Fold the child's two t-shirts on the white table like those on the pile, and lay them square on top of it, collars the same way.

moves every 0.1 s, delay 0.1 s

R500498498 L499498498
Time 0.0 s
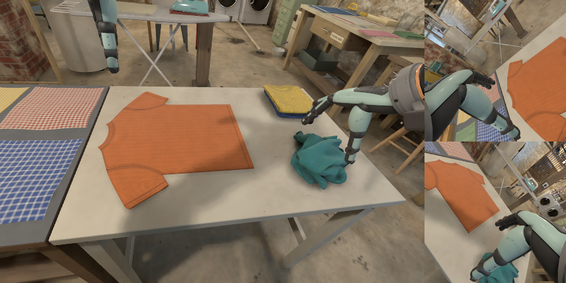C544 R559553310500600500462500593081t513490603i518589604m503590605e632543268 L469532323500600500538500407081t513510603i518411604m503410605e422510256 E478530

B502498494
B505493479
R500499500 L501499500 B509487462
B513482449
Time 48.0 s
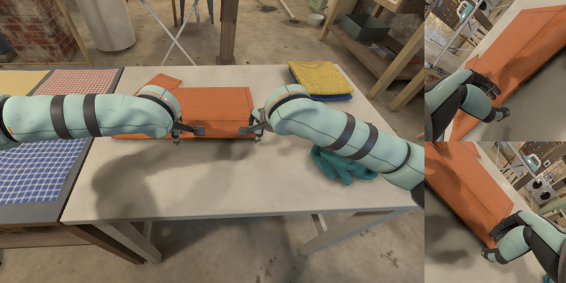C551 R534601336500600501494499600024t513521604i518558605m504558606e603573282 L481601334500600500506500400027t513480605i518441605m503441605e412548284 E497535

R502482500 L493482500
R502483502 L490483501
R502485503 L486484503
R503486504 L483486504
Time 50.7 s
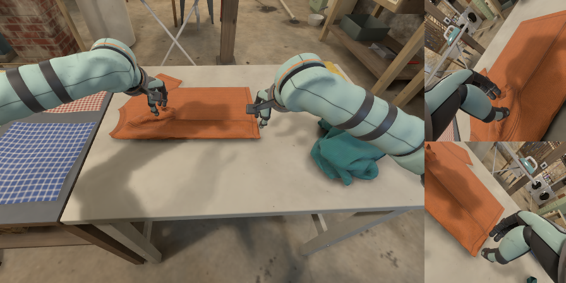C551 R536591339500600500494500600024t513521604i518558605m504558606e603567284 L468594353500600500472500404027t513480605i518441605m503441605e406549280 E497535

L499510512501512500500
L499512510501509500500
L501513507500507500500
L502513505
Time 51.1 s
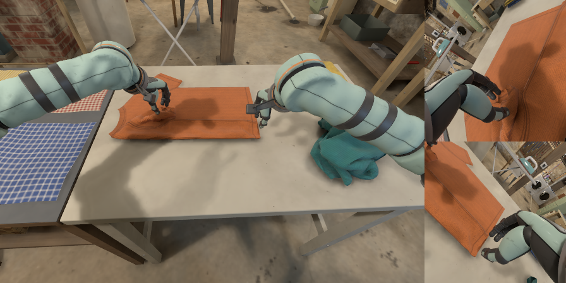C551 R536591339500600500494500600024t513521604i518558605m504558606e603567284 L467599358500600500457500410027t513480605i518441605m503441605e408554282 E497535

L502513504
L502511504
L503508504
L502504502
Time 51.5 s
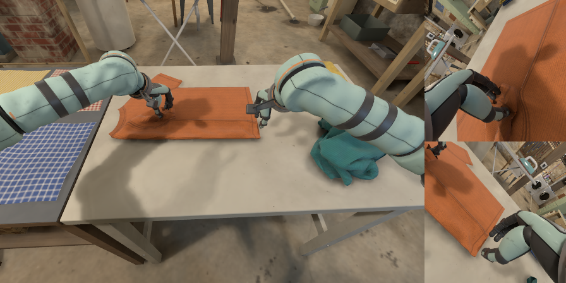C551 R536591339500600500494500600024t513521604i518558605m504558606e603567284 L468605361500600499455499411027t513480605i518441605m503441605e411557283 E497535

hold
hold
hold
hold
hold
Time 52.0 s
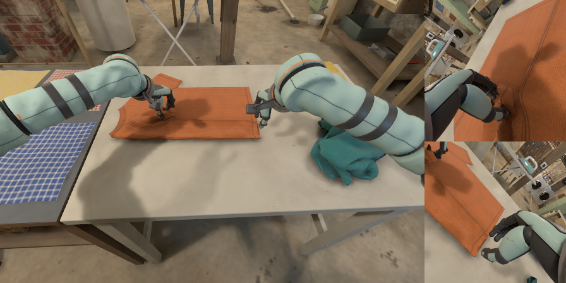C551 R536591339500600500494500600024t513521604i518558605m504558606e603567284 L469606361500600500455500410027t513480605i518441605m503441605e412557283 E497535

R500498500 L500497499
R500497507 L500492499500498500500
R499496515 L500487499501497500500
R499496519 L500484500501496500500
R499496518 L500483500500494500500
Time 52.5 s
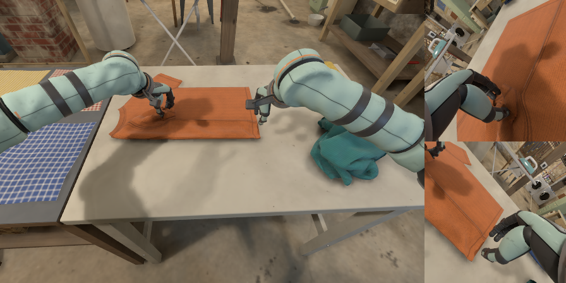C551 R536590344500600500494500600024t513521604i518558605m504558606e600567286 L469603361500600500458500409027t513480605i518441605m503441605e411555283 E497535

R499496516 L499483500500492500500
R499496513 L498484501500490500500
R499495511 L496484503500488500500e505488503
R499495510 L494484505500487500500
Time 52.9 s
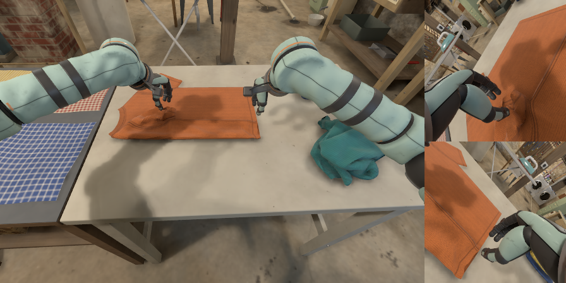C551 R536589351500600500494500600024t513521604i518558605m504558606e597566288 L468596362500600500471500404027t513480605i518441605m503441605e412550284 E497535

R499496508 L492485506500487500500
R499496507 L491487507500487500500
R500495506 L489488508500488500500
R500495504 L488488508500489500500
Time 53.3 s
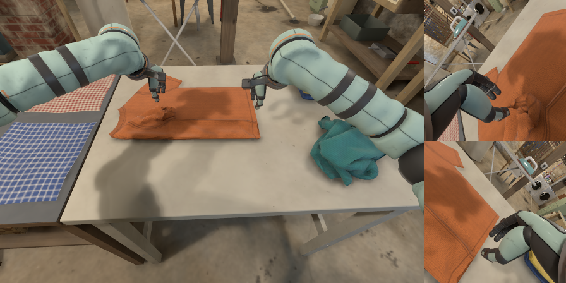C551 R535588355500600500494500600024t513521604i518558605m504558606e595565289 L464591366500600500491500400027t513480605i518441605m503441605e414546285 E497535

L488490508500489500500
R500497500 L490492507501491500500
L494495504501495501500
hold
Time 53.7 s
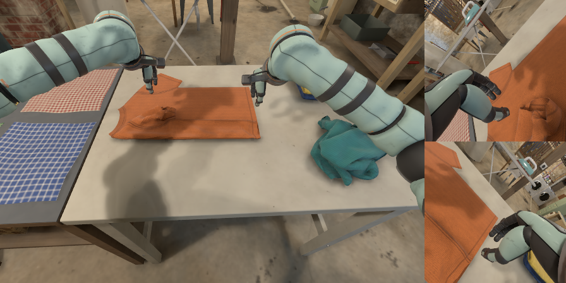C551 R535587357500600500494500600024t513521604i518558605m504558606e594565290 L459587370501600500505500400027t513480605i518441605m503441605e416544286 E497535

hold
L500499498500500500500
hold
L500498498
hold
L501498498
hold
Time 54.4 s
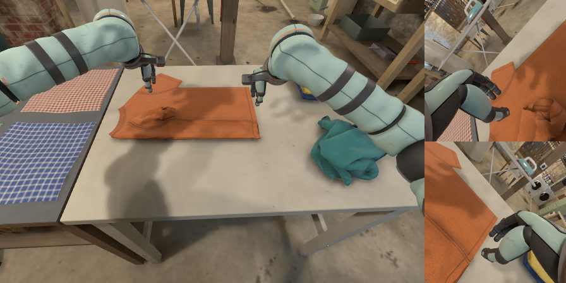C551 R535587356500600500494500600024t513521604i518558605m504558606e594565290 L459587370500600500506500400027t513480605i518441605m503441605e416544286 E497535

hold
L500498498
hold
B503500500
B513500500
B526500500
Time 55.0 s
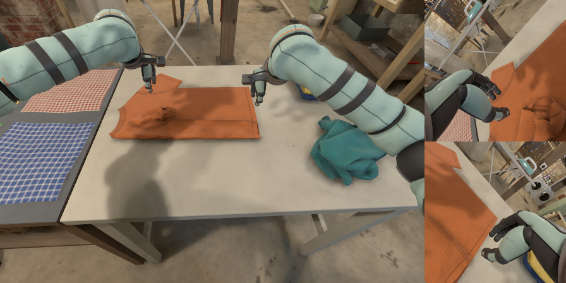C551 R535587357500600501494499600024t513521604i518558605m504558606e594565292 L459587370500600500506500400027t513480605i518441605m503441605e416545288 E497535

B537499501
B544499501
R500499501 B546499501
B542500500
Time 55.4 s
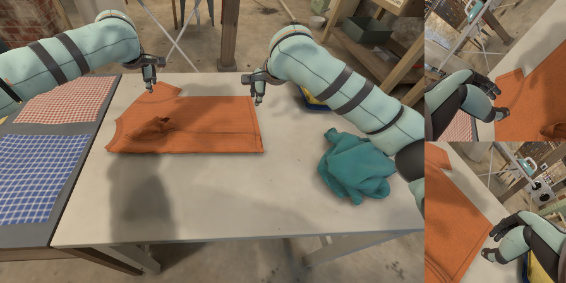C551 R535588357500600500494500600024t513521604i518558605m504558606e594565292 L460588370500600500506500400027t513480605i518441605m503441605e416545288 E497535

B534500500
B523500501
hold
hold
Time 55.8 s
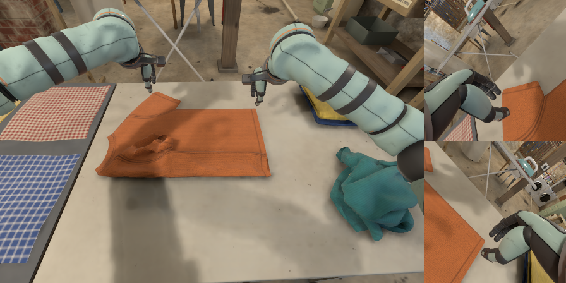C551 R535587355500600500494500600024t513521604i518558605m504558606e595564288 L460587368500600500506500400027t513480605i518441605m503441605e415544284 E497535

hold
hold
hold
hold
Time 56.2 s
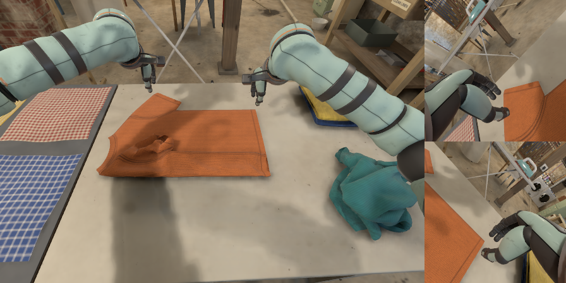C551 R535587357500600501494499600024t513521604i518558605m504558606e594565290 L459587370500600500506500400027t513480605i518441605m503441605e416545286 E497535

hold
hold
hold
hold
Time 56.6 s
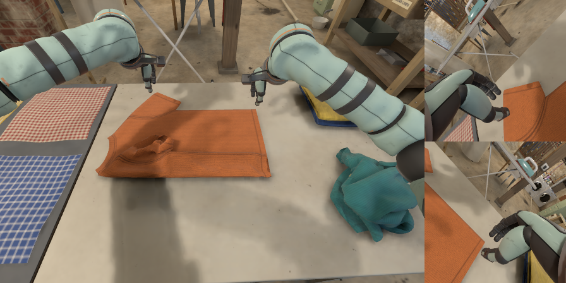C551 R535587356500600500494500600024t513521604i518558605m504558606e594565290 L460587369500600500506500400027t513480605i518441605m503441605e416544285 E497535

R500501503t500497500i500503500m500503500 L499501506500498500500t500501500i500499500m500499500
R500503507 L498504513500497500500
R501505509 L498505515500496500500
R501507508 L498506515500495500500
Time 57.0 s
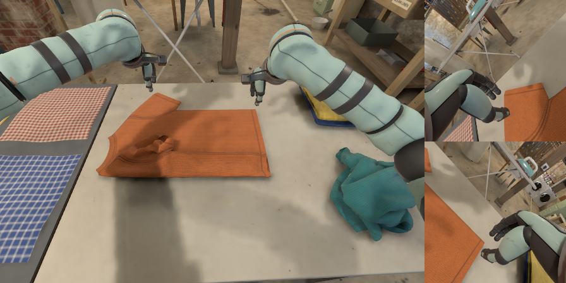C551 R535588359500600500494500600029t513519604i518560605m503560606e593565290 L459589373500600500509500400028t513481605i518440606m503440605e420546287 E497535

R501509507500501500500 L498508515501495500500
R500510507 L498510515501495500500
R500511507 L498512513501495500500
R501513507 L498513512501495500500
